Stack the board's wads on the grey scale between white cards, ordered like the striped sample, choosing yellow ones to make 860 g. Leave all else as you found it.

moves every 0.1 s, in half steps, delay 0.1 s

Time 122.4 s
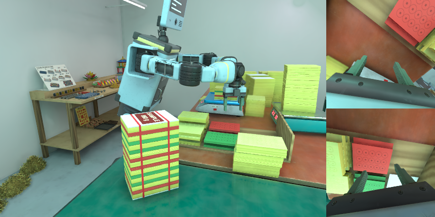C515 R595575520500600498600500502076e530520480 L608575561500600502400500497076e584513633

B513478429
B512478431
B511480436
B510483444
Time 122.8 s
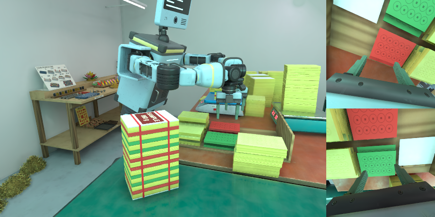C515 R576575485500600498598500481076e504520461 L598575523500600502402500519076e590512598

B508486456
B505490469
B503495484
hold
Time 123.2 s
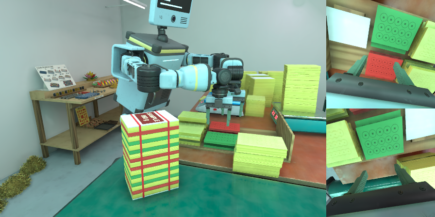C515 R559576465499600499594500467076e485520452 L586575499501600502406500533076e590512575

hold
hold
hold
L498500498
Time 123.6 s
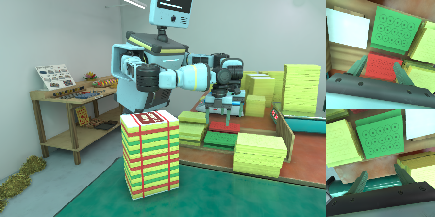C515 R559575465499600498594500467076e484520451 L586575499501600502406500533076e590512574

hold
hold
hold
R498524500 L498524498
R494546500 L496546498500502500500
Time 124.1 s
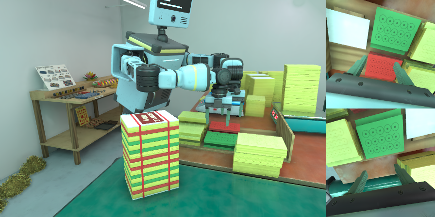C515 R559575465499600498594500466076e484520451 L586575499501600502406500533076e590512574

R492558500500502500500 L496556498
R494550500 L498550496
R496530502 L498530498
R500510500 L498510500
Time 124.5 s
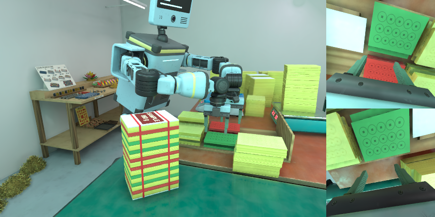C515 R557586465499600498594500466076e483525452 L585586498501600502406500534076e588518573

hold
hold
hold
R500532502 L498532496500502500500
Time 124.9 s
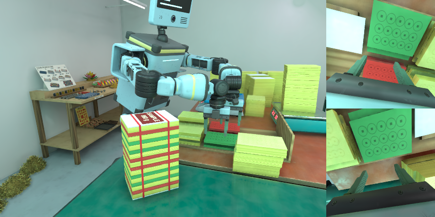C515 R557587465499600498594500466076e483526452 L585587498501600502406500534076e588519573

R500560504 L496560492
R498564502 L496562494
R500544500 L500542494
R504524510 L496524490
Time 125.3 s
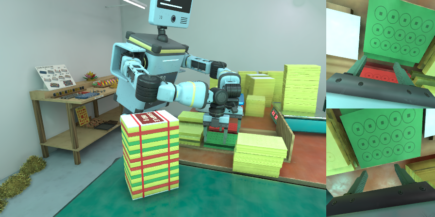C515 R557598465499600498594500466076e483530453 L585598497501600502406500535076e585524571

R506506518 L492508482
R508498518 L494500482
R506500518 L492498484
hold
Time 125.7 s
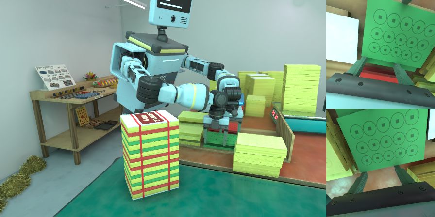C515 R558600467499600497593500464076e485532454 L584600495501600503406500535076e580527568

R506496516 L492496490
R506480518504500498500 L496480494496502502500
R506462524504506498500 L502462500496506502500
R511446542502510500500 L512446516498512500500
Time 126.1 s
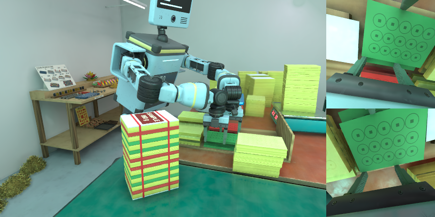C515 R558598469499600497593500462076e485531454 L585597494501600503407500537075e580526568

R517440562502514500500 L521438532498516502500
R524434575502516498500 L527434545498516502500
R526434581502516498500 L529434553498516502500
R526434583502514498500 L529436557498516502500
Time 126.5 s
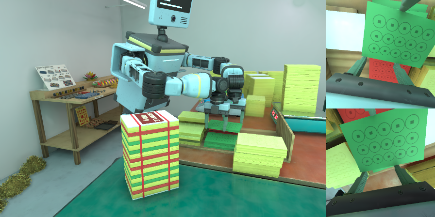C515 R561587479498600497588500453076e490527455 L589586501502600503412500547075e590518576

R526436585502514498500 L529436559498516502500
R528438585502514498500 L529438559498514502500
R528440583502512498500e555470533 L529438559498512502500
R530438585502512498500 L529438561500512502500
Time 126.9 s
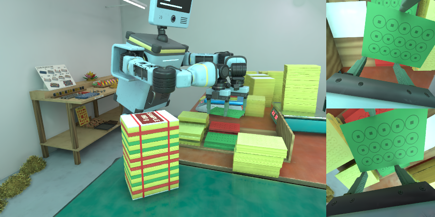C515 R567572498498600497581500442076e500523460 L598572516502600502419501558075e601510590

R530438585502512498500 L529438561500512502500
R530440585504510498500 L529440563498510502500
R530440583502508498500e551456547 L529440563498510502500
R528442579502508498500e549444549 L527444559500508502500
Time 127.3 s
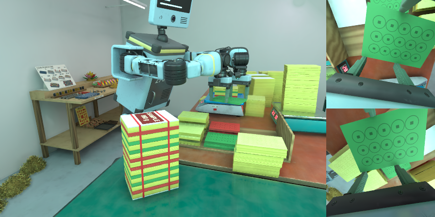C515 R573559515498600498575500434076e512516469 L605559530502600502424501565076e607504604

R525448571502506498500e541454547 L523450552500506502500
R517470544e525476531 L511468532498504502500
R508488518502500500500 L502486510
hold
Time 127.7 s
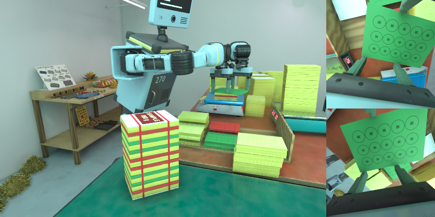C515 R577551526498600497572500431076e520507478 L610550540502600501428501569076e609499616

hold
R502498504502498498500
hold
B500502506
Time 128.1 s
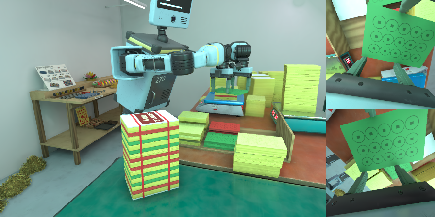C515 R577551526498600498572500431076e520507478 L610550540502600502428500569076e610499616

B499507518
B498513534
B497519549
B497523559
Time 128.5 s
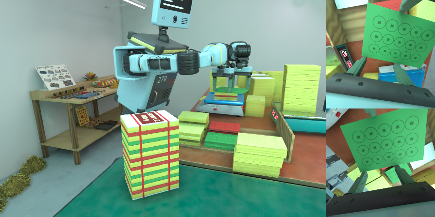C515 R583551536498600498577500436076e528507483 L615550552502600502423500564076e609499625

B497525565
B496525567
B496524565
B497522560
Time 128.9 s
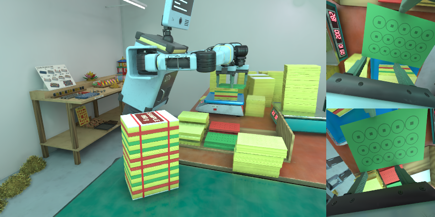C515 R595551564498600498587500451076e551507504 L623550586502600502413500549076e604499659

B497519549
B498514536
B499507520
hold
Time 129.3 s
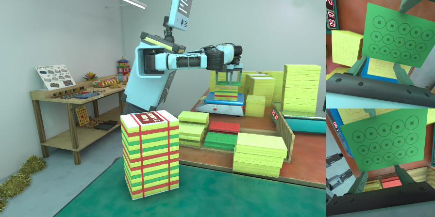C515 R601551592499600497594500465076e567507524 L625550618501600502406501535076e595499685

hold
hold
hold
hold
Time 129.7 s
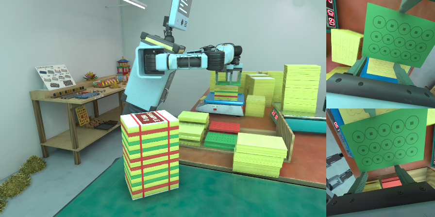C515 R600551591499600497594500466076e568507525 L625550617501600502406500534076e594499687

hold
hold
hold
hold
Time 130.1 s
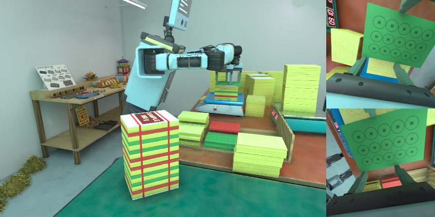C515 R600551591499600497594500466076e568507525 L625550617501600502406500534076e594499687

R507500538 L505500530
R515502572 L513504564
R518510590 L516510584498496502500
R520518590502496498500 L514518584
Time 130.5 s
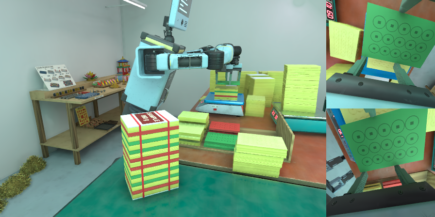C515 R603551601499600497594500466076e569507532 L627551627501600502406500534076e593500692

R517526570 L511528562
R509534546502496498500 L507534540500498500500
R505534526 L502534518
R502526510 L500528506
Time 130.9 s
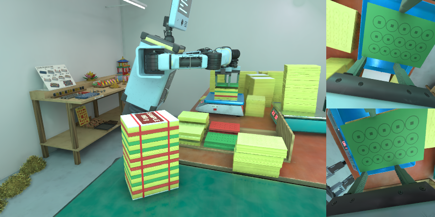C515 R605557613499600497594500467076e570509547 L630556639501600502406500533076e589504703

R498514498 L500514504498498500500
R494504488 L504504510
R494500482 L506500518
R492496482 L506496518500500500500
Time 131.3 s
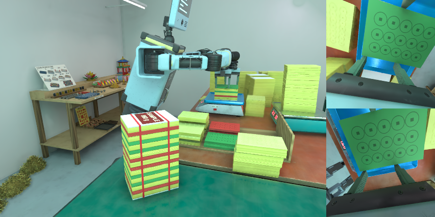C515 R605560613500600498595500468076e570511546 L630560641501600502405500532076e588505705

R488474480500506500500 L508472512500506500500
R481450476500512500497 L510448502500512500497
R467442459500518502500 L508442482500518500500e506470482
R453450439500524502500e493472430 L507452464500524500500e513472468
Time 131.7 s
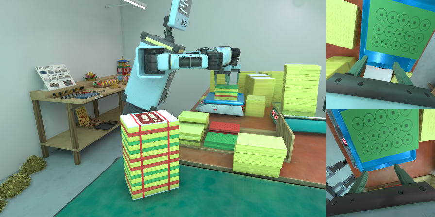C515 R601553607500600498593499462073e570508540 L632553643501600501408500538073e587503706

R448466425500528500500e486476412 L501466446500528500500
R446480419500530500497 L491480432500528500500
R450492415500530502500e474484407 L482490420500528500500
R452502411500530502500e466476405 L474502409500530500496
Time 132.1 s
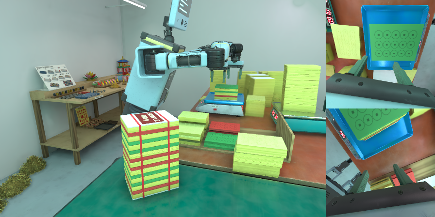C515 R590546591500600499582499443070e567504522 L631546630501600501417500556073e591499697

R454508411500528502500e460488409 L470508405500530498500
R454514413500528502497 L470514405500528498495
R454522413500528502500 L470522405500528500500
R456526415500528502500 L472528407500528502500
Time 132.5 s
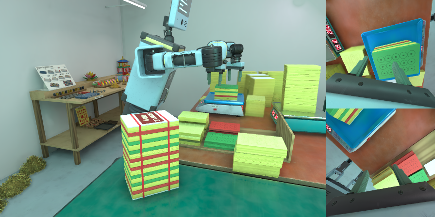C515 R579549571499600499568500427067e558502502 L625548609502600501432500573067e595498682

R456530415500528500500 L474530407500526500500
R456534417498526500497 L474534409500526500497
R456538421498526502500 L474540411498526500500
R458542425500526502500 L476542413498526500500
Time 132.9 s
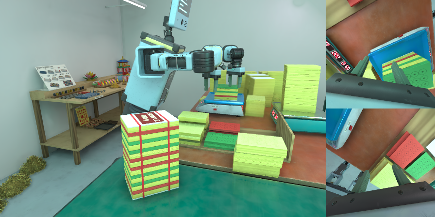C515 R569556553499600499551500414064e545506484 L619556589501600501449499586064e597502664

R463546435500526500500 L476546415500526500500
R471548445500524500497e439516459 L474548417500524498497
R477554460500524500500 L472554419498524498500
R485556474500522500500 L474556425498524500500
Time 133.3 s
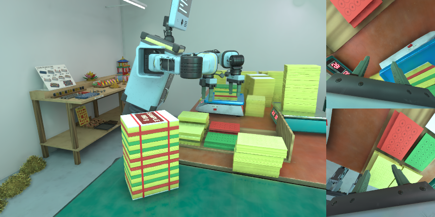C515 R562566539498600500533500406061e530511472 L613566570502600501466500594061e595508647

R494562486500522500500 L475562435500522500500
R500564494500520500500 L479564450500520498500
R502542498500512500500 L487542472
L496512494500504500500
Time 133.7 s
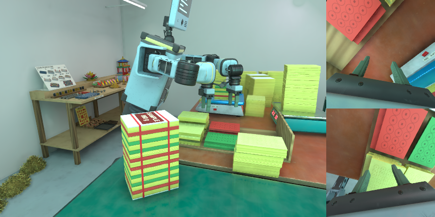C515 R560580537498600500518500402061e525518470 L608579557502600501482500598061e589515632

hold
L500500502
B500499499
B499499492
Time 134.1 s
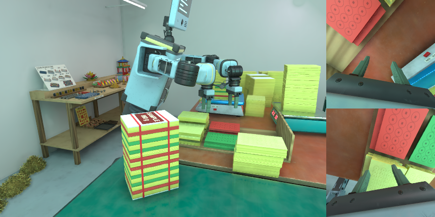C515 R560580537498600500518500402061e525519470 L608580557502600501482500598061e589516631

R500500500 B498498480
B497496465
B497495453
B496494442
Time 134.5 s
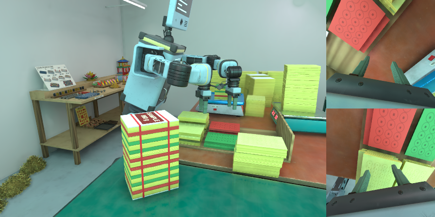C515 R554580530498600500510500401061e516519467 L602580547502600500490500599061e589516625

B495493434
B494492430
B494492429
B494493429
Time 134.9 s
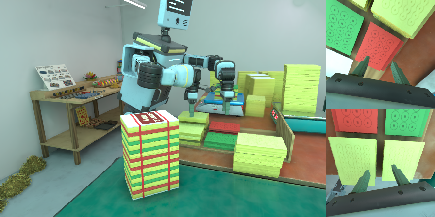C515 R533580516498600500490500401061e485519462 L585580523502600500510499599061e588516602

B494493433
B495494441
B496495451
B497496464
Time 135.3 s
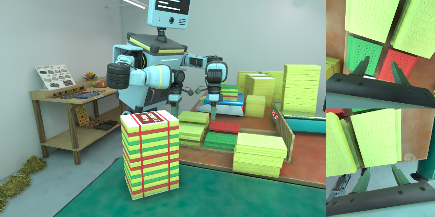C515 R511580507498600501471500404061e452519463 L563580503502600500530499596061e581516580

B498497477
B499499491
hold
hold
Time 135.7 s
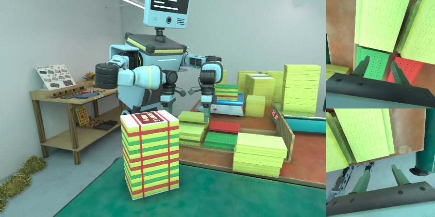C515 R504580505498600501465500406061e439519466 L556580498502600500535499594061e577516571

hold
hold
hold
hold
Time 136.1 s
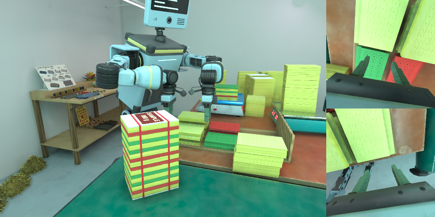C515 R505580505498600501465500406061e440519466 L556580498502600500535500594061e578516572

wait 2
R502528500 L498528500
R504554498 L498554500
R502562498 L498562500
R500554500 L500554498
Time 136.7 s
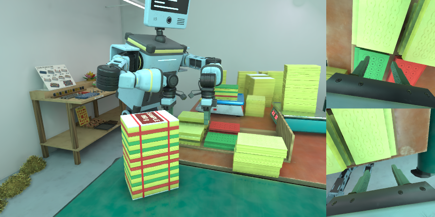C515 R505586505498600501465500406061e440522466 L556586499502600500535499594061e577520572

R500542500 L500544500
R502532500 L496530500
R512518496 L488516504
R522504492 L480506510
